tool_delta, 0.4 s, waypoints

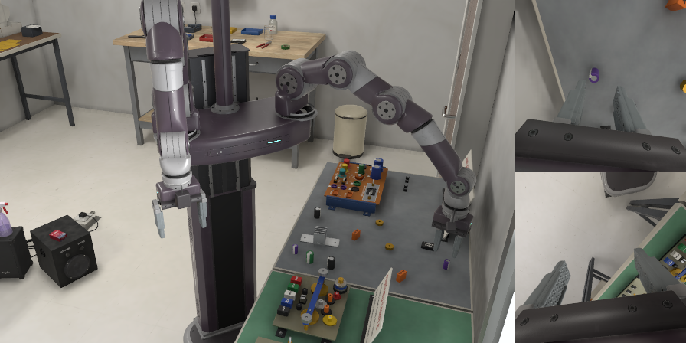R -195 693 1009, 0 100 0, 91 0 40, 94. L 531 879 1149, -1 100 1, -81 -1 58, 41. Base. Camera 938, -1 47 88, 100 1 0

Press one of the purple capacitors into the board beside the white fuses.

R500500500 L511488504501500499500 B500500500
